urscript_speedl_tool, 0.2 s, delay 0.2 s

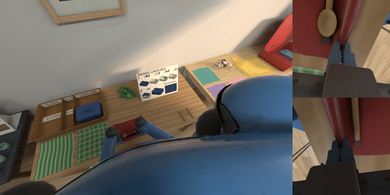R -35 868 181, 3 100 -8, -36 8 93, 7. L -213 868 116, 3 100 -7, 36 -8 -93, 7. Base. Camera 1661, 0 85 52, 100 0 0

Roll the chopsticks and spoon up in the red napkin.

speedl(in_tool([0.000, 0.037, -0.025, 0.28, -0.01, 0.00]), a=5) # right
rq_move(237) # right
speedl(in_tool([0.000, -0.033, -0.027, -0.25, -0.02, 0.00]), a=5) # left
rq_move(238) # left
set_base([0.000, 0.000, 0.00])
